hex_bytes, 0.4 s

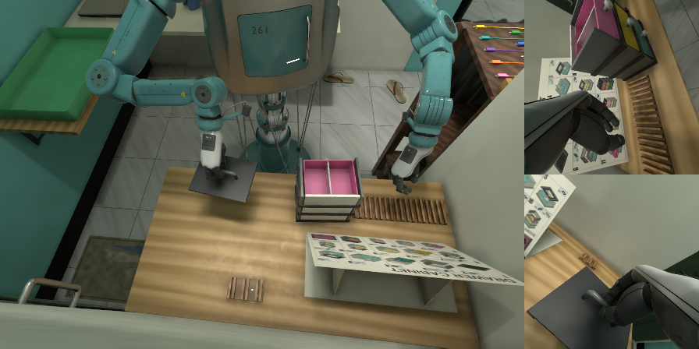R -156 658 377, 2 100 2, -22 3 -98, 5, tips 16 36 124, 21 56 125, 4 55 125. L 383 726 354, 45 86 -23, 76 -24 61, 17, tips 15 -31 125, 21 -62 126, 4 -62 125. Base. Camera 878, -5 88 48, 100 6 0

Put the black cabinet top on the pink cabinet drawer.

C4C7CA61C8258A2741FFF800800800800800800800800800800800800800800800D25800800800800800800800800800800800800
